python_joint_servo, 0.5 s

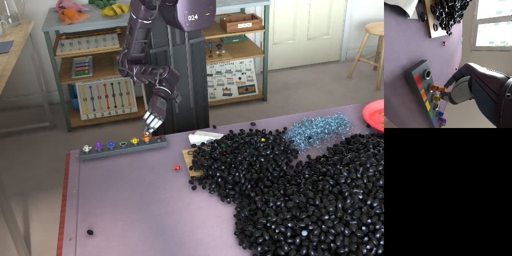R joints -27 12 0 130 -39 -76 9, 285 -332 63, -15 -68 -72, 97 -25 3, 4, tips 13 27 105, 13 50 105, 6 37 60, -9 34 53, -18 33 48. Torso joints 664. Base. Camera 1402 -781 733, -76 42 -49, 52 85 -7
arm.servo_j([-0.480, 0.215, 0.000, 2.268, -0.683, -1.327, 0.151])
arm.gripper.move(0.004)
arm.move_thumb(0.013, 0.027, 0.105)
arm.move_index(0.013, 0.050, 0.105)
arm.move_middle(0.006, 0.037, 0.060)
arm.move_ring(-0.009, 0.034, 0.053)
arm.move_little(-0.018, 0.033, 0.048)
torso.move(0.664)
base.move(0.000, 0.000, 0.000)

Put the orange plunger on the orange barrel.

arm.servo_j([-0.481, 0.174, 0.022, 2.239, -0.698, -1.275, 0.138])
arm.gripper.move(0.000)
arm.move_thumb(0.013, 0.030, 0.104)
arm.move_index(0.013, 0.047, 0.105)
